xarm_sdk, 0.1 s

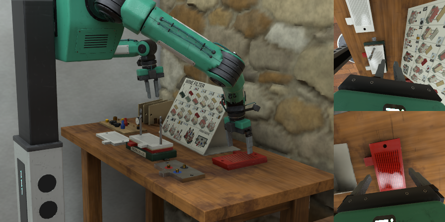R 630 -201 888, 17 0 -99, 0 -100 0, 110. L 466 201 1050, 9 -10 -99, 96 -24 11, 24. Base. Camera -639 -1700 1457, 51 83 -21, 85 -53 0
right.set_servo_cartesian([630.1, -201.5, 888.2, -179.8, -9.6, 0.1])
right.set_gripper_position(850)
left.set_servo_cartesian([465.7, 200.7, 1049.7, 173.6, 4.5, 75.4])
left.set_gripper_position(188)
base.move(0.0, 0.0, 0.0)

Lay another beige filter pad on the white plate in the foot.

right.set_servo_cartesian([630.2, -201.2, 888.2, -179.9, -9.6, 0.1])
left.set_servo_cartesian([500.1, 248.1, 1046.1, 171.2, 0.5, 68.2])
base.move(0.0, 0.2, 0.0)
